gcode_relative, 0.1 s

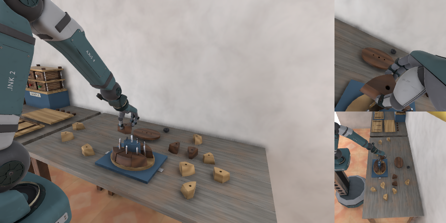R 555 18 164, 7 21 -98, 96 -29 0, 44, tips 15 16 124, 24 76 125, 6 75 125. Base. Camera -89 -432 514, 88 34 -34, 37 -93 3

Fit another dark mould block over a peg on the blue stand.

G91 G1 X-0.2 Y-1.3 Z-3.4 A-0.2 B0.2 C0.0 S29.1
